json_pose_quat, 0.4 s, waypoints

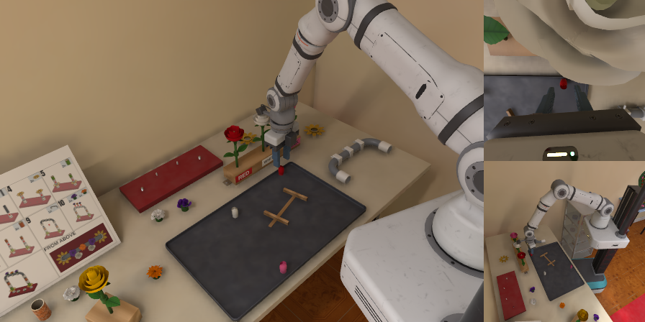R 641 90 785, 1 0 -100, 44 -90 1, 38. Base. Camera -202 500 1553, 73 -24 -63, -36 -93 -6
{"arm": {"position": [0.641, 0.090, 0.785], "rotation": [0.002, 0.975, 0.224, 0.004], "gripper": 0.038}, "base": [0.000, 0.000, 0.000]}

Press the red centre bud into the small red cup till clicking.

{"arm": {"position": [0.640, 0.092, 0.760], "gripper": 0.032}}
